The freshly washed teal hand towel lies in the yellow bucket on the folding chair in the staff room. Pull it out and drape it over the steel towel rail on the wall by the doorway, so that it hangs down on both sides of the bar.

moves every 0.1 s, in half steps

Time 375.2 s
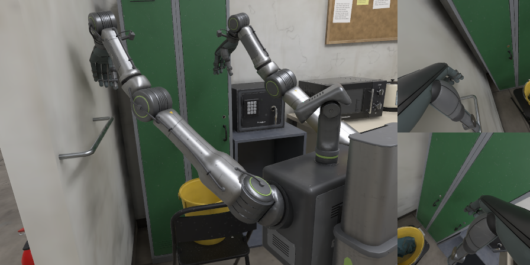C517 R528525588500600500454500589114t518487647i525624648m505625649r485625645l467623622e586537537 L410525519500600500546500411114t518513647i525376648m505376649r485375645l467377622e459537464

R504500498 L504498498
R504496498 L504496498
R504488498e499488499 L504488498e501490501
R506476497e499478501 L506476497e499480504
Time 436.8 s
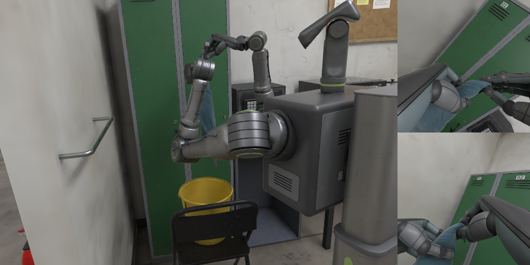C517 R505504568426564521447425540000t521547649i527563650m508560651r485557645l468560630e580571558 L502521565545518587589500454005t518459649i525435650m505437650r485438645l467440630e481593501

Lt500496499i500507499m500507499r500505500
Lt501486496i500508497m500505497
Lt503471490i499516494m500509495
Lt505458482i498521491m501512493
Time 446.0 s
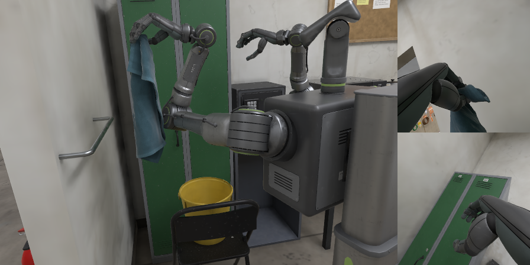C517 R553502579433564538450424542060t518517648i525594649m505594649r485595645l467597630e627560581 L444487496413548489548588506000t520454648i527435651m505438651r485443645l467440630e474560506

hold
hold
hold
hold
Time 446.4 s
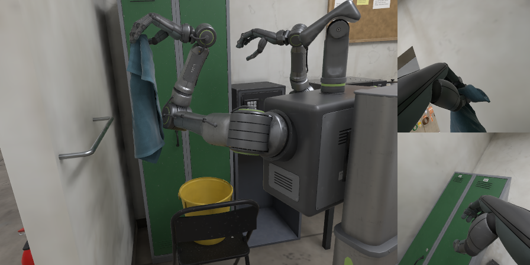C517 R553502579433564538450424542060t518517648i525594649m505594649r485595645l467597630e627561581 L444487496413548489548588506000t520454648i527435651m505438651r485443645l467440630e474560506

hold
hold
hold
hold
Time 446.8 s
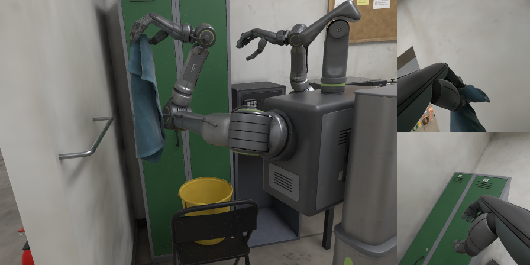C517 R553502579433564538450424542060t518517648i525594649m505594649r485595645l467597630e627561581 L444487496413548489548588506000t520454648i527435651m505438651r485443645l467440630e474560506

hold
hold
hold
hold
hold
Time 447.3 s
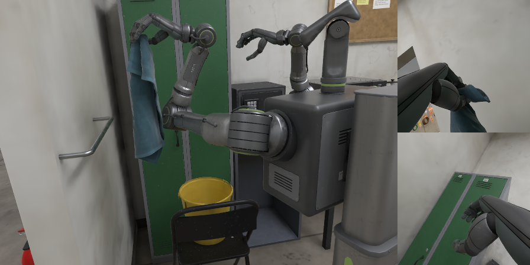C517 R553502579433564538450424542060t518517648i525594649m505594649r485595645l467597630e627561581 L444487496413548489548588506000t520454648i527435651m505438651r485443645l467440630e474560506

L503484497
L504466498500498500500
L504438498
L506418500500498503500
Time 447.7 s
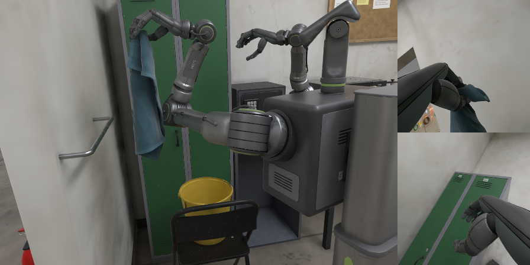C517 R553502579433564538450424542060t518517648i525594649m505594649r485595645l467597630e627561581 L444482496413548489548588506000t520454648i527435651m505438651r485443645l467440630e474555507

L506398500
L504386498502500504500
L497380497
L481384494502500504500
